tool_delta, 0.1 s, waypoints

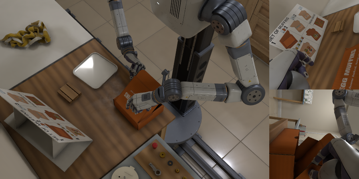R -7 1279 850, -24 38 -89, 86 -34 -38, 0, tips 12 38 124, 17 52 124, 6 45 62, -10 43 56, -22 42 51. L 10 1213 664, -17 99 -1, 99 17 -1, 52, tips 15 -1 124, 15 -93 125, 7 -44 74, -10 -40 66, -21 -39 60. Base. Camera 2164, 0 85 53, 100 0 0

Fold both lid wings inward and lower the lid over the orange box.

R500500502500501501500t511514496i503487494m500500500r500499500l501499500 L518477515486517476499t500499500i500501500m500501499r500500500l500500500 B500499500
